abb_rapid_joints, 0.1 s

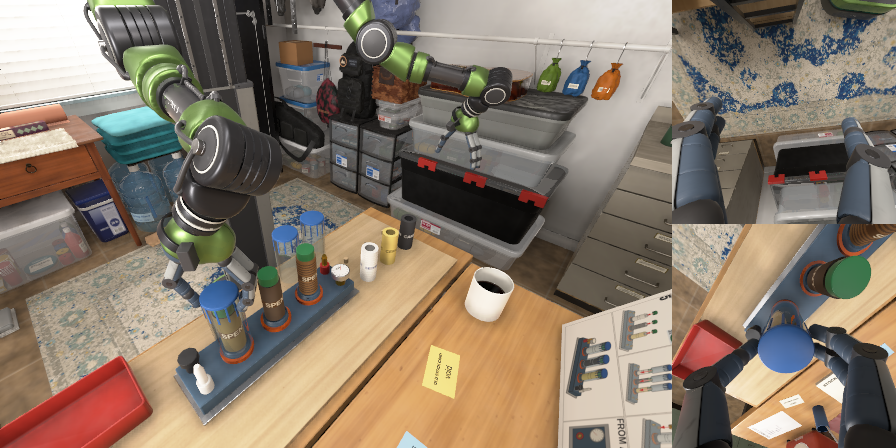R joints -5 42 41 -33 -105 -57, 657 -228 1021, 0 0 -100, 51 86 0, 52, tips 0 -34 145, 12 35 147, -12 35 147. L joints 41 33 46 -27 -110 -43, 442 594 970, 0 0 -100, -100 0 0, 126, tips 0 75 145, 12 -74 147, -12 -74 147. Torso joints 838. Base. Camera 1014 -249 1383, -68 44 -59, 55 84 -1
T_ROB_R: MoveAbsJ [-4.8,41.6,40.6,-32.8,-105.3,-56.8], vmax, fine, tool0;
T_ROB_R: g_MoveTo 52.2;
T_ROB_R: Set_thumb [0.0,-34.3,145.3];
T_ROB_R: Set_index [11.5,34.6,146.8];
T_ROB_R: Set_middle [-11.5,35.3,146.8];
T_ROB_L: MoveAbsJ [40.9,33.3,46.4,-26.5,-110.0,-43.3], vmax, fine, tool0;
T_ROB_L: g_MoveTo 126.1;
T_ROB_L: Set_thumb [0.0,75.2,145.4];
T_ROB_L: Set_index [11.5,-74.1,146.5];
T_ROB_L: Set_middle [-11.5,-74.1,146.5];
Set_torso [837.7];
Set_base [0.0,0.0,0.0];

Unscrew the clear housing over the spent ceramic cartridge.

T_ROB_R: MoveAbsJ [-6.0,34.2,53.6,-39.1,-95.4,-79.7], vmax, fine, tool0;
T_ROB_R: g_MoveTo 32.7;
T_ROB_R: Set_thumb [0.0,-6.9,135.6];
T_ROB_R: Set_index [11.5,11.9,140.7];
T_ROB_R: Set_middle [-11.5,12.4,140.7];
T_ROB_L: MoveAbsJ [40.9,33.3,46.5,-26.5,-110.0,-43.3], vmax, fine, tool0;
